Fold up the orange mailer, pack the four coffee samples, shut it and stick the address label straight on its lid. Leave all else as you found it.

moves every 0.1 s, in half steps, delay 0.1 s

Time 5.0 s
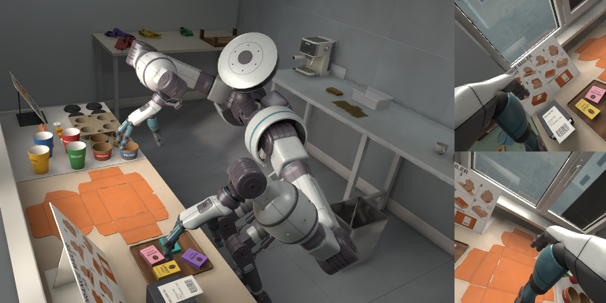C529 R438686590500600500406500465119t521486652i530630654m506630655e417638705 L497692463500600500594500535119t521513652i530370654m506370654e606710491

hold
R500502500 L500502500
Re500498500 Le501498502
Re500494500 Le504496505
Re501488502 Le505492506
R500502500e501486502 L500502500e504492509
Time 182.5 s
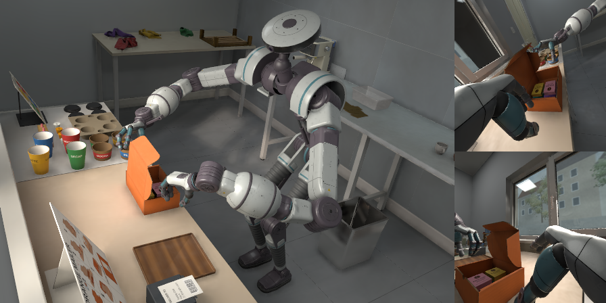C529 R419728649520558421445440442117t521489652i530624655m505628655e473695806 L475731569487597520585521453037t521471653i530413655m506414655e609719549

R531498497515488531500 L492500451524472494500t500498500i500500499m500500499
R533498499517488530500 L492500454524470494500
R531500500518486531500 L492500454524470494500m500499500
R531500500518486531500 L487498457524472494500
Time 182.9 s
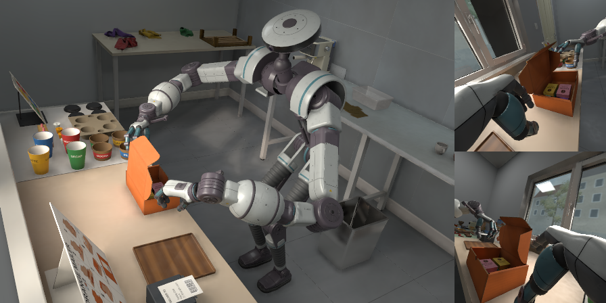C529 R425728650510571430467436430119t521488652i530628654m505628655e471688807 L473730558486592536595523479034t521469653i530415654m506415654e610720549

R531500500517486533500 L479500466525472495500
R531500498515488531500 L471500478524470497500
R531500500517488530500 L464500487522470495500
R531498500517488530500e481446494 L460500492521472494500
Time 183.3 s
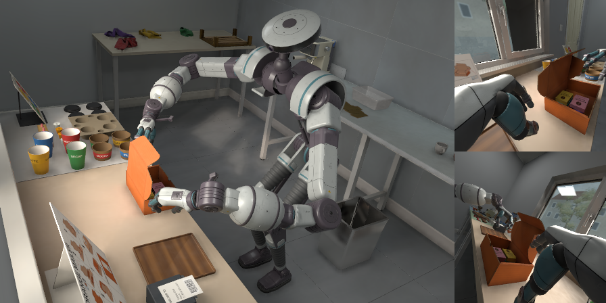C529 R431729650498580440488440421119t521488652i530628654m505628655e467677808 L468730552480585549598521503034t521469653i530415654m506415654e609722551

R530500499517488530500e482448493 L459500496522474495500
R528502498516488527500e482450490 L461500496521474494500
R525500498515488526500e482450487 L464498496520476496500
R524500497515488523500e480450483 L467500498518478497500
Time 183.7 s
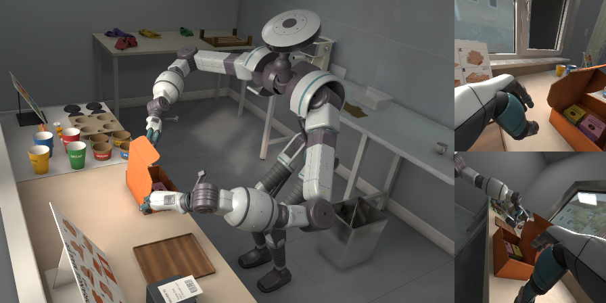C529 R437729650486585449507449414119t521488652i530628654m505628655e463666807 L459729551474577558596514524034t521469653i530415654m506415654e604724553

R527500486516488521500e475454474 L464500499518476497500
R530500473519484524500e471472463 L460498498520474496500
R532502456522482524500e464488446 L460500500522474495500
R532504443524480521500e456492428 L462504504525476498500
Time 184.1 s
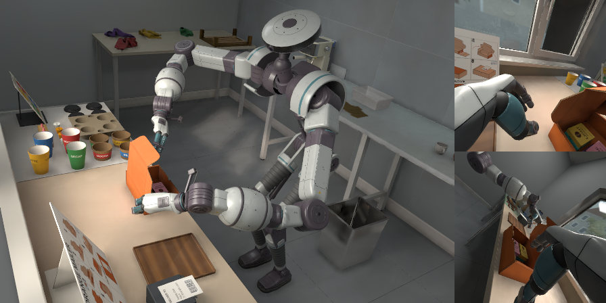C529 R441729648477586456521460411119t521488652i530628654m505628655e459657802 L452728551467570563591508540034t521469653i530415654m506415654e600726555

R533502436526480519500e452492414 L467504514527484505500e485522524
R534502435527480518500e453488407 L472508526529490512500e491532532
R534502426524480515500e453486392 L480504530528496513500
R532504417524480512500e453482379 L485508530525498514500
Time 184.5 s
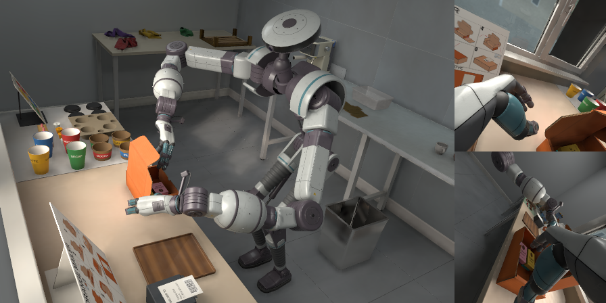C529 R449730634469590469541483410119t521488652i530628654m505628655e449656785 L444729556456554572586500552034t521469653i530415654m506415654e596731560

R525512411522484505500e459482373 L490504521517498511500
R518522411520488501500e467486369 L494504513509500508500
R507544427515492497500e479508395
R496560449511496493500e490534426 L499500502502500501500
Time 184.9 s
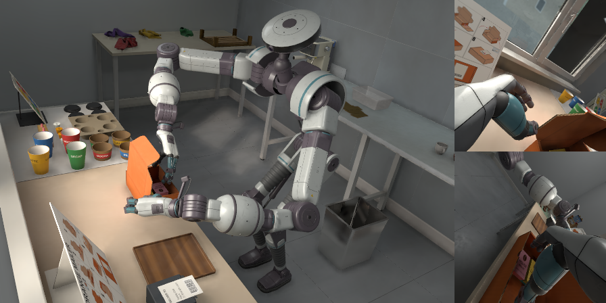C529 R454734616468593480551499414119t521488652i530628654m505628655e441652759 L442729560453543577586500552034t521469653i530415654m506415654e595736566

R489572475509498487500
R492572491509498484500
R494560498508500488500
R498546499504500493500
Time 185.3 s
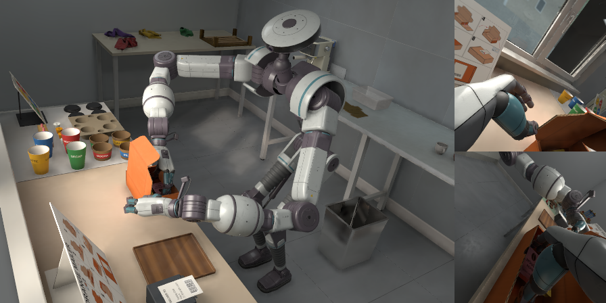C529 R452749611477596486552500415119t521488652i530628654m505628655e439660747 L442729560453542577585500552034t521469653i530415654m506415654e595737566

R500530500
R500520503
R499518502 L500500500
Lt500501500
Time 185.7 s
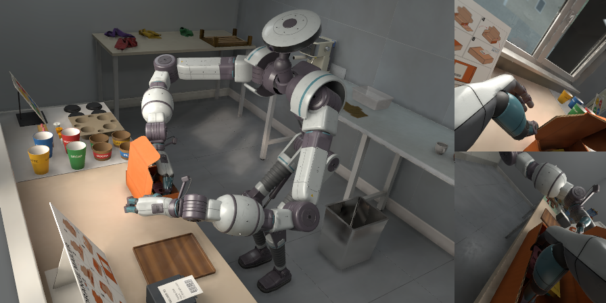C529 R453753611480597486552498415119t520488652i528628654m505628655e440664746 L442728560453542577585500552034t521469653i530415654m506415654e595737566

R497518500504500501500t502500500i502500500
Ri503500500
Rt502500500
Rt502500500
L497502497
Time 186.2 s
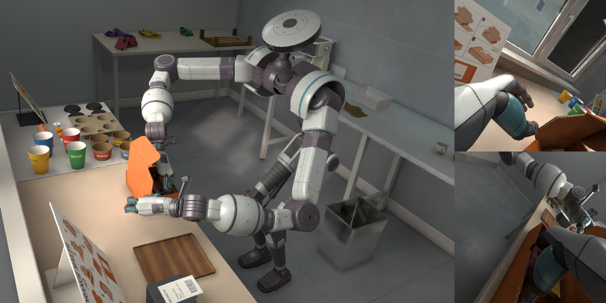C529 R453753611480597486552498415119t521488652i529629654m505628655e440664746 L442729560453542577585500552034t521469653i530415654m506415654e595737566

Ri503499501 L497504495
Rt503501501
hold
Rt503501500i503499500
hold
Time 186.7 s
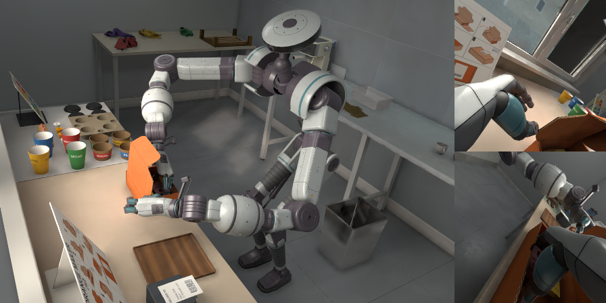C529 R452753611480597486552498415119t521488652i529628654m505628654e440664746 L442729560453542577585500552034t521469653i530415654m506415654e595737566

Ri504499500 L500504503
Ri503498500 L504508511500504500500
Rt503502500i503496501 L512512520500506500500
Ri503493502 L522516532
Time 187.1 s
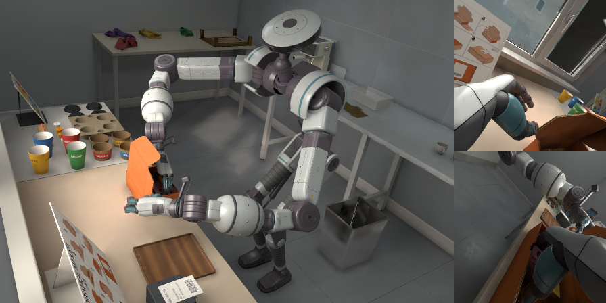C529 R452753611480597486552498415119t521487651i530629653m505628655e440664746 L443729561454542578586500551034t521469653i530415654m506415654e596737567

R500518503t503505501i503491503 L529516543500502500500
Rt503507502i502489504 L527510552
Ri502486504 L515500557501502498500
Ri502485504 L499490560t501506501
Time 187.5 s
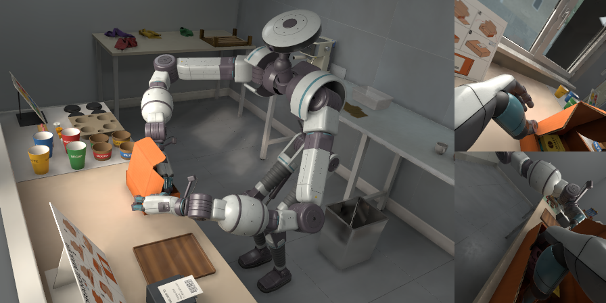C529 R452752611480597486552498415119t522487651i530628654m505628654e440664746 L448732569455542579587501550030t520465652i530415654m506415654e602740569

L486484556t502507501
Ri502486503 L481484544t502507501
Ri502486503 L482488527t503505501
Ri502485503 L488494511
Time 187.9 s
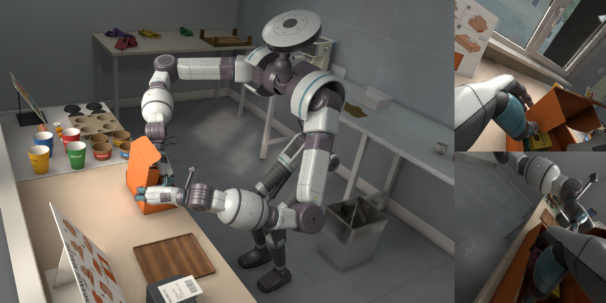C529 R453752610480597486552498415119t522488651i530626655m505628655e440664746 L447729580456542579587500549035t520470653i530415654m506415654e601742571

Rt502505501 Lt503502501
Ri502485503 Lt503501500
Lt503500500
Li500499500
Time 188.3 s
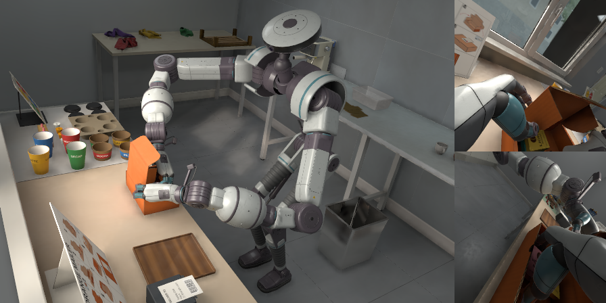C529 R453752610481597485552498415117t522489652i530625655m505628654e440664746 L446728581456542579587500549037t521472654i530415654m506415654e600742571

L497500500t501499500i500502500m500503500
L496500502i500503500m500504500
L492498504
L489498507i500503500m500499500
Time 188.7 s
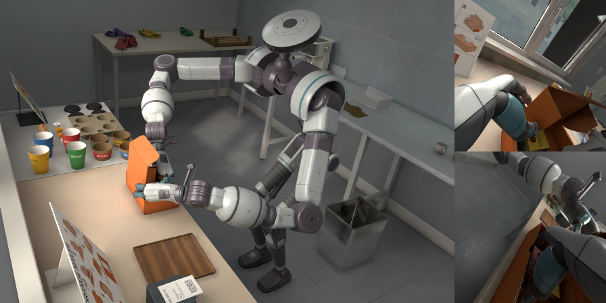C529 R453752610481597486552498415116t522490652i530624655m505628654e440664746 L446727581456542579587500549034t520471653i530416654m506417654e600742571

L489496507i500503500
L488496508i500503500
L486496507t502500500i500504500
L486498507
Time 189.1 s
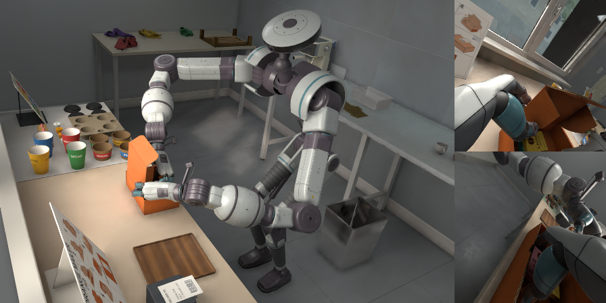C529 R453752610481597486552498415116t522490652i530624655m505628655e440664746 L444727582456542579587500549033t520471653i530420654m506416654e598741571

L490498505i500504500
L493500505i500504500
Li500504500
Rt501504501 Lt502499500i500499500
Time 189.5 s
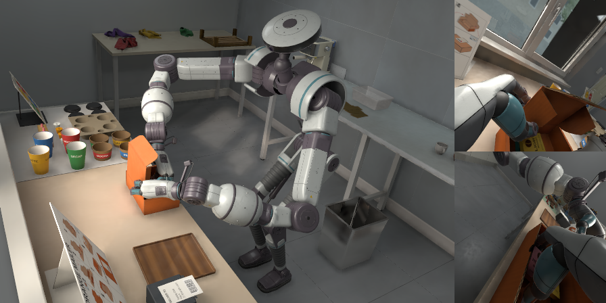C529 R453752610481597486552498415116t522490652i530624655m505628654e440664746 L443726583456542579587500549031t520471653i529424654m506416654e597741571

L497502500t503485497i500507498m500504499
Lt504471492i500515494m500509497
Lt504472492i500517494
Lt503478493i500518493m500508498
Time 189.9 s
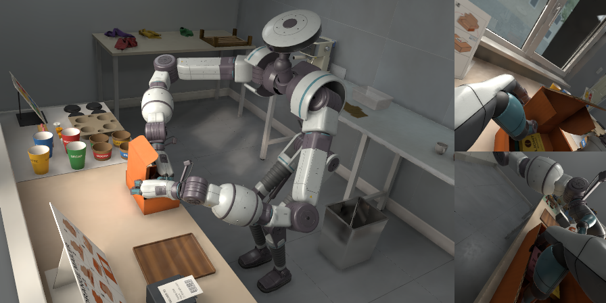C529 R453752610481597486552498415116t522489652i530624655m505628655e440664746 L443726584456542579587500549024t520466652i530426654m506418654e597741571

Lt501486496i499516494m500505499
Lt501485495i499517493m500505499
Lt501482493i499519492m500505499
Lt502479492i500521492m501506499
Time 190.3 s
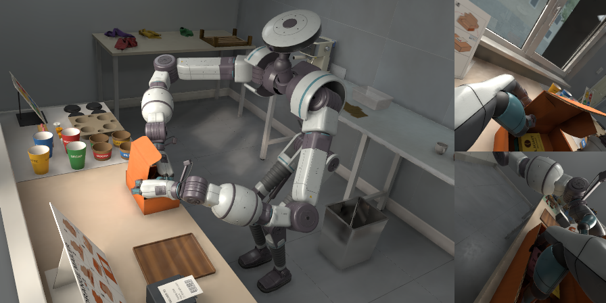C529 R453752610481597486552498415116t522489652i530624655m505628654e440664746 L442726584456542579587500549004t522454650i529432652m506427651e597741572

Ri501486503 Lt502478491i500521491
Lt502476491i500523490m500507498
Lt502476491i501522491m500506498
Lt503473489i501524489m500507497
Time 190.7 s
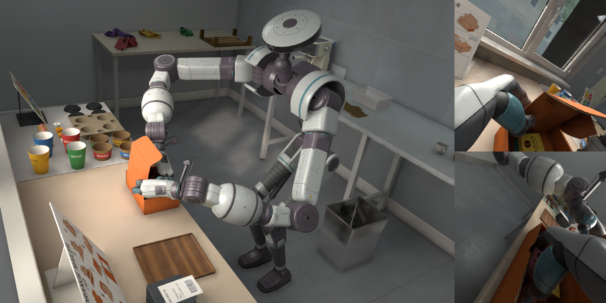C529 R453752610481597486552498415116t521489652i530624655m505628654e440664746 L443726584456542579587500549002t521454651i530434653m506429652e597741572

Li497522490
Lt502470488i497524489m500509497
hold
Lt502471488
Lt501477492i499520491m501506497
Lt501480493i499517492m501505497
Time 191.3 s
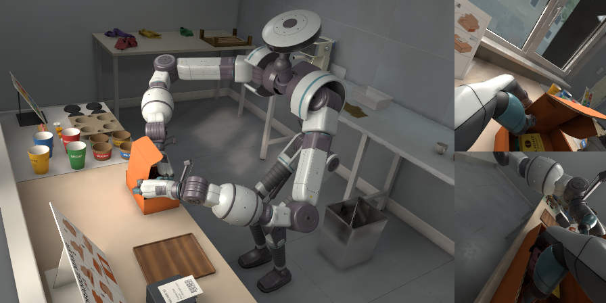C529 R453752610481597486552498415116t521489652i529624655m505628655e440664746 L443725583456542579587500549002t521455652i529435654m506430653e597741571

Ri502486503 Lt501479493i500518492m501506497
Lt503475490i502521490m500507496
Lt503471488i502523489m500508496
Lt503469487i501524488m500509495
hold
Lt503470487
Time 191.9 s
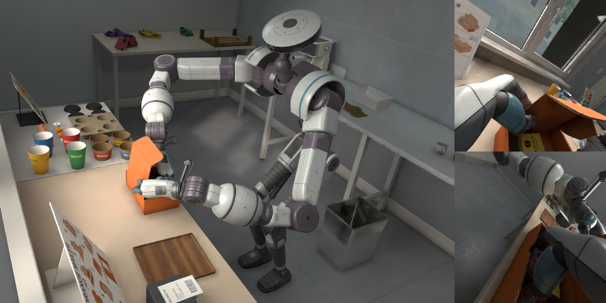C529 R453752610481597486552498415116t521489652i529624655m505628655e440664746 L443725584456542579587500549002t520455652i528435654m506430653e597741571

Rt502504500i502487502
Lt501477491i499519491m501507496
Lt501481493i499517493m501506497
Rt502505501i502486503 Lt500479493
Lt500474490i493516492m500507496
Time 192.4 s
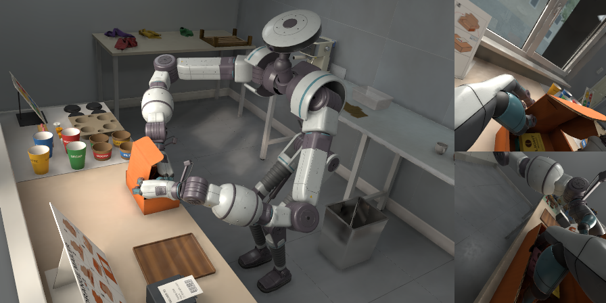C529 R453752610480597486552498415116t522490651i530624655m505628655e440664746 L443726583456542579587500549002t522456652i536437654m507430652e597741571

Lt501471488i495519490m500509496
Lt503469487i496522489m500510495
hold
Rt502504501
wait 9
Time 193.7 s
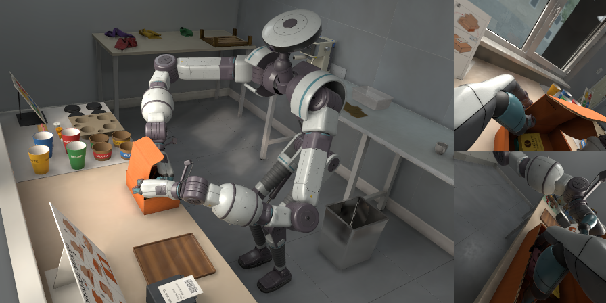C529 R453752610480597486552498415115t522491652i530624655m505628654e440664745 L443725584456542579587500549002t520455652i530436654m506431652e597741571

hold
hold
Lm501511494
hold
hold
Rt503503501
hold
Ri503486503
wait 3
Rt503503501
hold
Rt503502500i502487502
hold
Rt504502500
Rt504503501
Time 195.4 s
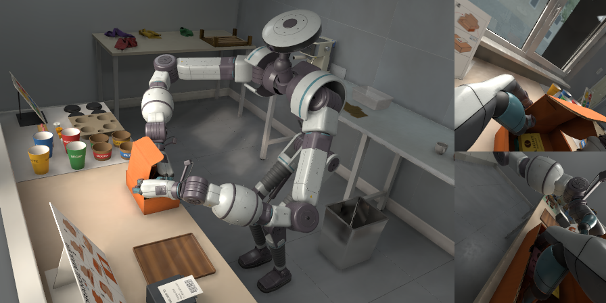C529 R453752610480597486552498415115t522491652i530624655m505628654e440664746 L443725584456542579587500549002t520455652i530436654m507431652e597741571

Ri501486503 Lt505471488m500511493
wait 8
Rt503502500
hold
hold
Rt504503501
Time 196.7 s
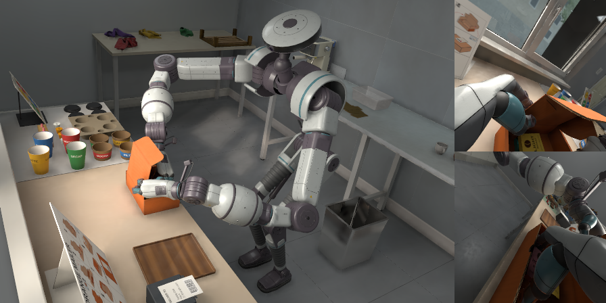C529 R453752610480597486553498415115t522491652i530624655m505628654e440664745 L443725584456542579587500549002t520455652i530436654m506431652e597741571

hold
hold
hold
Li499522489m500512493
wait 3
Rt503502500
hold
hold
Rt504503501
hold
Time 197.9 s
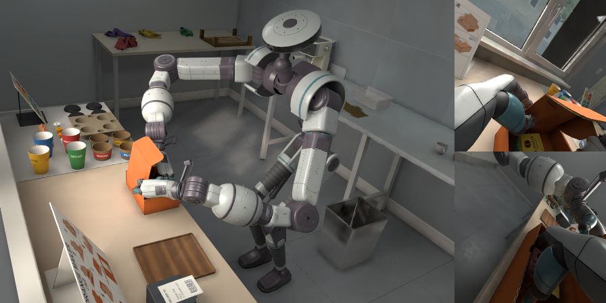C529 R453752610480597486553498415115t522491652i530624655m505628654e440664745 L443725584456542579587500549002t519455652i529436654m505431652e597741571

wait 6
Rt503502500 Lm502513492
hold
hold
L498504499t503478492i500517492m500510494
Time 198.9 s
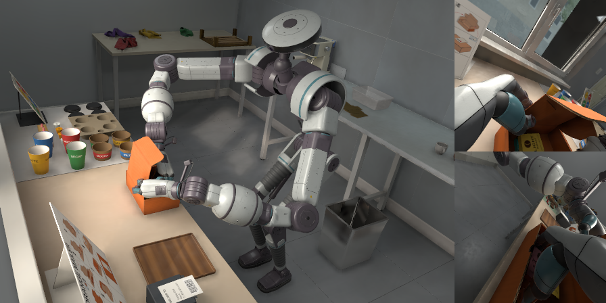C529 R453752610480597486553498415115t522491652i530624655m505628655e440664745 L443725584456542579587500549002t520455652i529436654m507431652e597741572

L501504498t501492498i500506498m499503498
L503504497t499500500i499500500m499500500
L505502494t499501500i498499500m500499500
R496514505502502504500e500494494 L506504492i499499500
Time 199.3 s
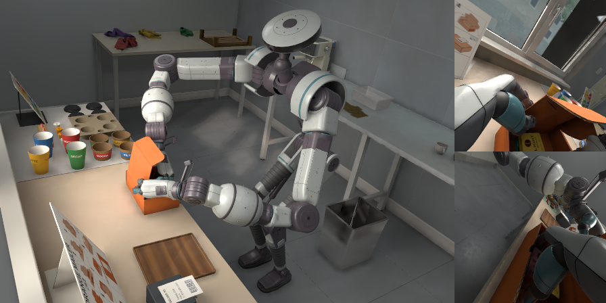C529 R453752610480597486553498415115t522491652i530624655m505628655e440664745 L443725584456542579587500549005t520457653i530434655m506429652e597741571

R496506507502502507500e499486502 L509504489t500501499m500500499
R495486509498502512500e498478512 L517502480t500501499i499499499m500499499
R495464509496504517500t499499501 L524502468t501505499i500491499m500494499
R496444507492504522500t497496501i500495501 L532500459t502509500i500481500m500487501
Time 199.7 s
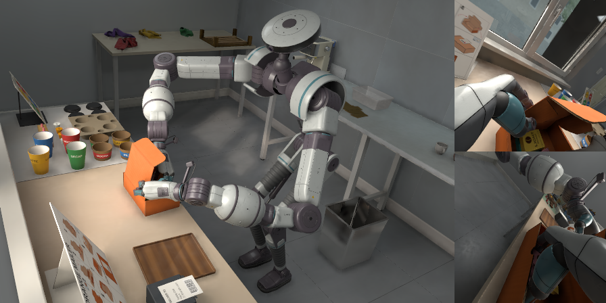C529 R452750612476596484551499414108t525492652i531613657m505628655e439662747 L446726581456542579587500549012t519461652i529430655m506426652e599741571

R500440506492504519500i499509499 L536498452t502513500i500479498m500482501
R500458506494502513500t498498500i499515497 L529500459t501512501i500484499m500485502
R499478502496500507500i499514497e501490511 L519502472t500510501i500491500m500489501
R497492500497500503500e500492506 L509502487t500505501i500497501m500495501
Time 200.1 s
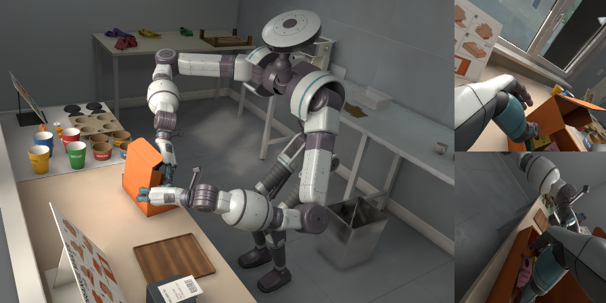C529 R452740612464591480550500413116t522488652i530621656m505628654e440658752 L452726572456542579587500549046t521474653i529408653m506408654e605740568

Ri500505499 Lt500502500m500499500
L500502500m500502500
hold
Rt500503501m500499500 L500500500t500501500i501499500m499500500
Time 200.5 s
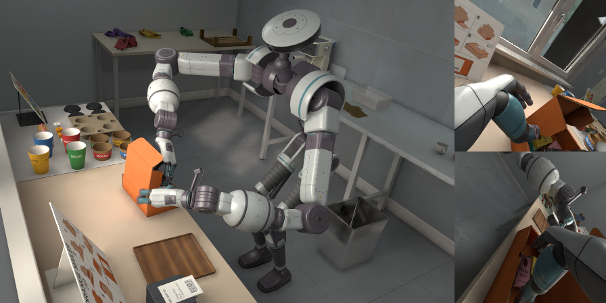C529 R451739612463591479549500413119t522488652i530627654m505628654e440657753 L453726571456542579587500549051t521477653i529407654m506406654e606739567

R500498503500500497500t500506501i500497500m500496500 L502496501498500499500t500505500i501495500m500496500
R500490506496500492500t500509501i500494500m500492500 L503490503497498497500t500508500i500492500m500492500
R501478511493500484500t499510500i500492500m500490500 L507478504495498493500t500510500i500490500m500490500
R503468515491498474500t499510500i500494499m500489500 L510468506493498489500t500511500i500489500m500489500
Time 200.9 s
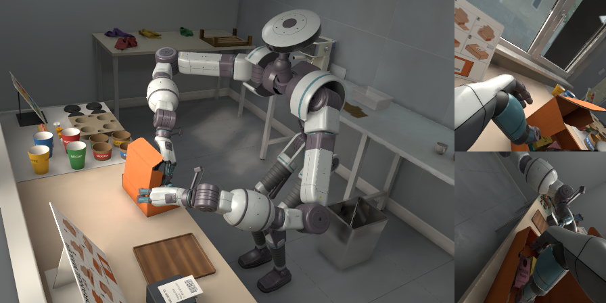C529 R451738613467592478549497413105t522496654i530621656m505623654e440657754 L453725571456544578587499550062t521483653i530401654m506401654e606738567

R502460520488500468500t499509499i500494499m500489500 L512458508492496488500t501510500i500490500m500490500
R502460523484502466500t500510499i500492499m500489500 L512456508490496487500
R499468526482504466500t500510500i500490500m500489500 L515454507490496487500
R495476527482504466500t500511500i500490500m500489500 L515456507490498487500
